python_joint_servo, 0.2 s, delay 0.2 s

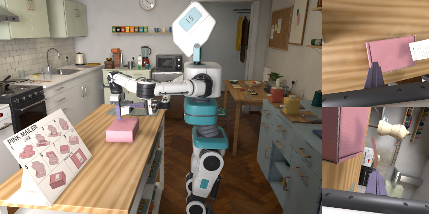R joints 56 42 -101 127 -35 -95 6, 518 -161 153, 99 -8 -8, 9 6 99, 0. L joints 93 32 -88 84 99 -84 52, 524 114 157, 0 -21 -98, 1 -98 21, 0. Torso joints 403. Base. Camera 163 1542 640, 8 -96 -28, -100 -8 0
right.servo_j([0.981, 0.732, -1.757, 2.211, -0.612, -1.649, 0.107])
right.gripper.move(0.000)
left.servo_j([1.617, 0.564, -1.535, 1.464, 1.731, -1.471, 0.907])
left.gripper.move(0.000)
torso.move(0.403)
base.move(0.000, 0.000, 0.000)

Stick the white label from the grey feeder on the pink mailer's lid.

right.servo_j([0.912, 0.389, -1.767, 2.025, -0.639, -1.795, 0.029])
left.servo_j([1.606, 0.487, -1.537, 1.435, 1.715, -1.456, 0.952])
